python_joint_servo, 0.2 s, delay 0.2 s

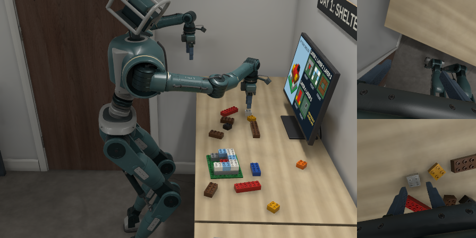R joints 77 0 -75 50 -109 93 58, 569 -2 63, -1 -1 -100, -19 -98 1, 44. L joints 100 89 -83 120 99 -104 33, 332 399 202, 1 0 -100, 0 -100 0, 110. Torso joints 351. Base. Camera 3 -1720 934, 11 87 -47, 99 -13 -1
right.servo_j([1.351, 0.000, -1.310, 0.864, -1.905, 1.628, 1.015])
right.gripper.move(0.044)
left.servo_j([1.743, 1.548, -1.450, 2.102, 1.719, -1.817, 0.572])
left.gripper.move(0.110)
torso.move(0.351)
base.move(0.000, 0.000, 0.000)

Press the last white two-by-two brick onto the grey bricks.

right.servo_j([1.345, -0.030, -1.316, 0.810, -1.914, 1.602, 1.000])
